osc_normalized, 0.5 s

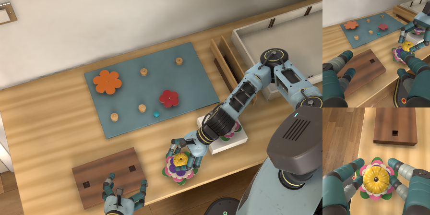R 362 13 111, 30 53 -79, 87 -49 0, 40, tips 19 -28 131, 19 28 131, -19 31 131, -19 -31 131. L 429 202 210, 33 -80 -50, -92 -38 0, 81, tips 19 49 131, 19 -49 131, -19 -49 131, -19 49 131. Base. Camera 150 486 1476, 24 -39 -89, -82 -56 3

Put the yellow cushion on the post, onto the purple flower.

[0.007, -0.003, -0.050, 0.000, 0.000, 0.000, 0.28, 0.000, 0.000, 0.000, 0.000, 0.000, 0.000, 0.000, -0.027, -0.014, 0.000, 0.019, -0.006, 0.000, 0.000, 0.000, 0.000, 0.000, 0.000, -0.46, 0.000, 0.000, 0.000, 0.000, 0.000, 0.000, 0.000, 0.000, 0.000, 0.000, 0.000, 0.000, 0.000, 0.000, 0.000]
